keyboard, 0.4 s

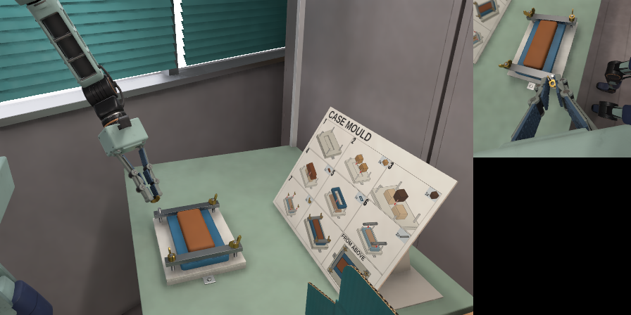R -214 475 822, 45 79 -41, -67 0 -74, 14. Base. Camera 568, 0 42 91, 100 1 0

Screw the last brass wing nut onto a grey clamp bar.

> d5 f1 s5 x14
